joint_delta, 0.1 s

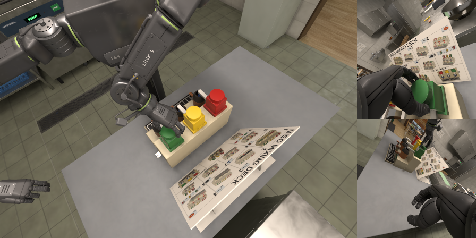R joints 81 83 -89 82 127 -72 -79, 448 -450 201, 0 0 -100, 34 94 0, 22, tips 13 22 104, 20 57 105, 6 56 105, -9 34 55, -18 33 50. L joints 125 -1 -126 106 95 -79 144, 460 9 244, 1 -1 -100, -67 -74 0, 56, tips 12 -5 104, 20 -73 105, 5 -73 105, -8 -33 55, -18 -33 50. Torso joints 750. Base. Camera 705 -6 750, -47 10 -88, 39 91 -10

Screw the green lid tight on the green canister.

R500500500501500501500501t500500500i500501500m500500500r500500500l499500500 L499480496470547478534499t500500500i500500500m500500500r500500500l500500500 B500500500
